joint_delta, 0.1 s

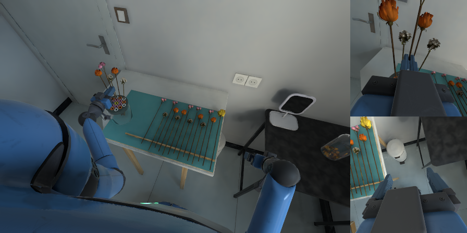R joints 1 -9 134 0 -93 -1, 459 -220 179, 53 0 -85, 0 -100 0, 94. L joints 54 10 90 75 -49 -71, 546 585 230, 99 13 -8, 13 -99 4, 4. Torso joints 737. Base. Head 22 54. Camera 98 27 834, 55 22 -81, 37 -93 0

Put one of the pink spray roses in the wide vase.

L500498483515504477496 B500500500
